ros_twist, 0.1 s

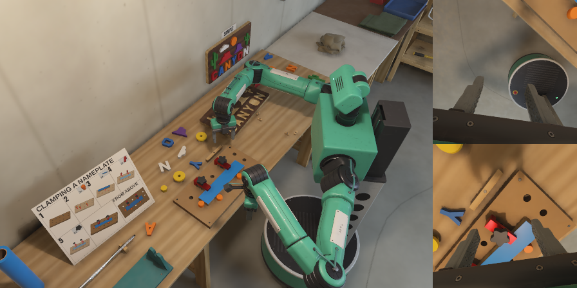R 555 -37 160, -2 1 -100, -94 -35 2, 78. L 402 368 219, 1 2 -100, -4 -100 -2, 62. Base. Camera 428 1086 1397, 9 -66 -75, -99 -14 0

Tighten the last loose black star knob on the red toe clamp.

right_twist: {linear: {x: -0.002, y: -0.179, z: 0.151}, angular: {x: -0.01, y: -0.11, z: 0.09}}
right_gripper: {position: 0.078}
left_twist: {linear: {x: 0.000, y: 0.000, z: 0.000}, angular: {x: 0.00, y: 0.00, z: 0.00}}
left_gripper: {position: 0.062}
cmd_vel: {linear: {x: 0.000, y: 0.000}, angular: {z: 0.00}}
